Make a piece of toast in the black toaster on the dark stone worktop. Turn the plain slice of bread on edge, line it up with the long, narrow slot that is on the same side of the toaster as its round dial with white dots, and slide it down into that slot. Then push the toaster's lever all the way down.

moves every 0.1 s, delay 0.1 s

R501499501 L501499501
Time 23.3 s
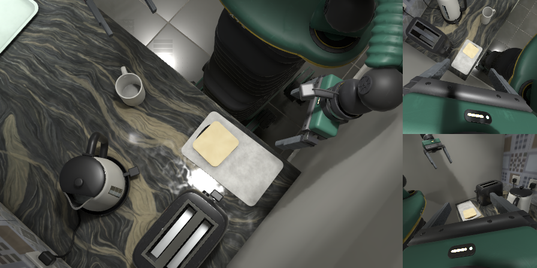C579 R458752372552521417416495446110e468675439 L545734308463593504533509594110e586659382

B498495500
B491484500
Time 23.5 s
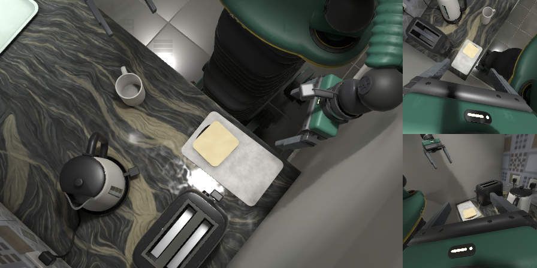C579 R458752372552521417416495446110e468675439 L545734308463593504533509594110e586659382

R500498503 B484470500
L498495510 B480461500
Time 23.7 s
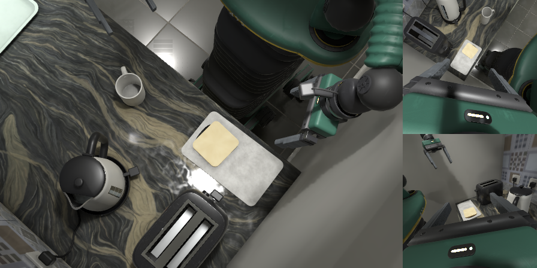C579 R458752375552522418416495446110e467675443 L545736311463593505533508594110e585659385

B481461500
B484469500
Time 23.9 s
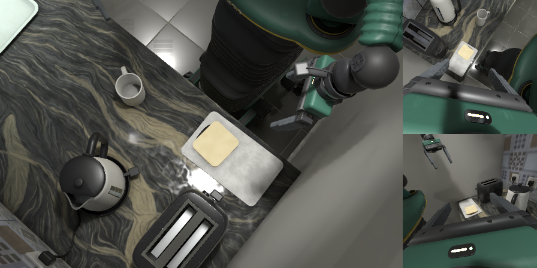C579 R455752386552522417416495446110e464675452 L542735322463593504533509594110e582659395

B491483500
R505499489
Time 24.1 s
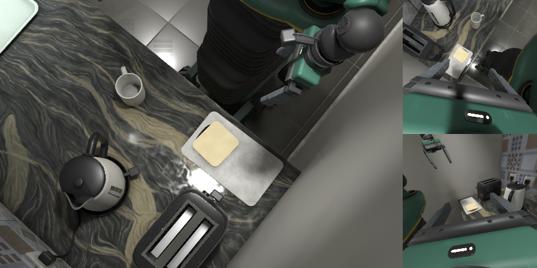C579 R450752398552520417416495446110e462675460 L537733334464593502533510594110e580659403

hold
hold
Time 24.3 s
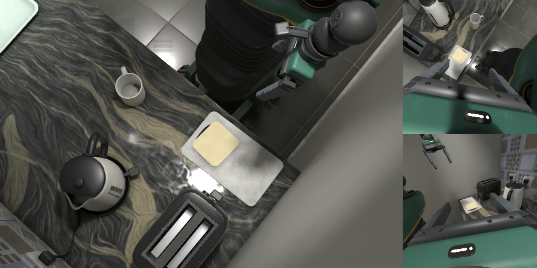C579 R449752398552520417416495446110e462675462 L536733335464593502533511594110e579659404

hold
hold
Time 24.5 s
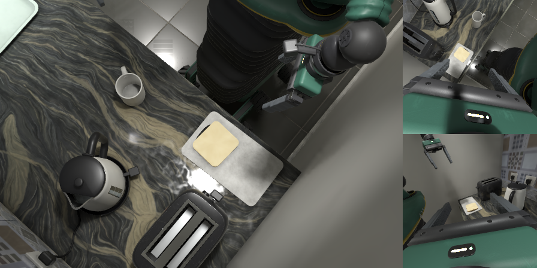C579 R452752392552522417416495446110e463674460 L539735329463593504533509594110e579659402

hold
hold
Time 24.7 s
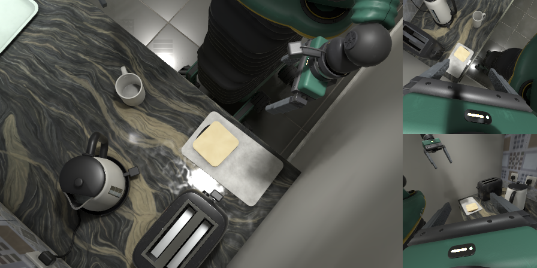C579 R454752392552522417416495446110e463674461 L541735328463593504533509594110e579659403

hold
hold
